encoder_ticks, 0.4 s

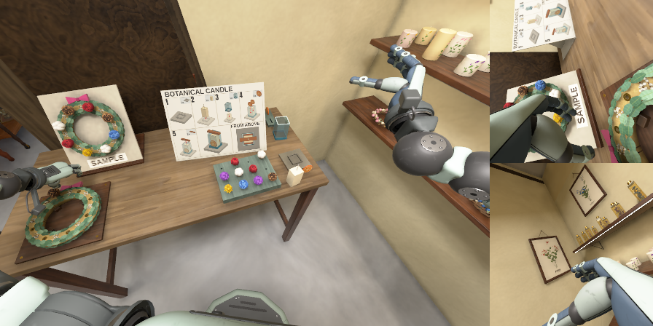R joints 143 64 44 130 -8 58 -6, 554 -206 498, 80 60 0, 55 -74 39, 81, tips 13 -10 103, 18 89 104, 3 90 105, -11 90 102. L joints 153 63 -38 79 -21 -12 -102, 434 661 124, 24 49 -84, -89 45 1, 50, tips 12 -8 104, 20 -70 106, 5 -70 105, -9 -34 55. Torso joints 766. Base. Camera 129 10 674, 63 7 -77, 11 -99 0
3672,2781,2553,3530,1963,2709,1976,81,13,-10,103,18,89,104,3,90,105,-11,90,102,3794,2766,1612,2946,1809,1916,892,50,12,-8,104,20,-70,106,5,-70,105,-9,-34,55,766,0,0,2048

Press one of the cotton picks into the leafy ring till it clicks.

3672,2781,2552,3531,1960,2709,1974,81,13,-10,103,18,89,104,3,90,105,-11,90,102,3785,2671,1680,3139,1842,2046,883,51,12,-8,104,20,-71,106,5,-70,105,-9,-33,56,766,0,0,2048
